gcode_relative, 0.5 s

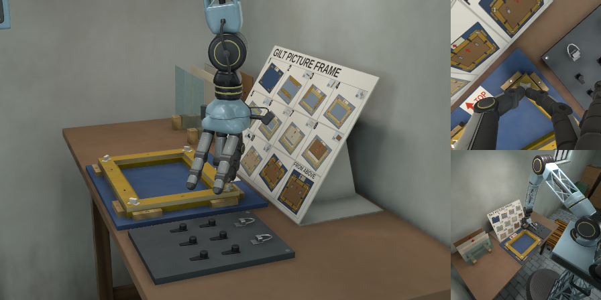R 600 -172 64, 0 0 -100, -76 -64 0, 0, tips 0 -13 176, 30 126 156, 0 8 176, -30 126 155. Base. Camera 26 -1308 538, 42 85 -31, 90 -45 0

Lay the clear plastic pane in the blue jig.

G91 G1 X-0.1 Y0.2 Z8.6
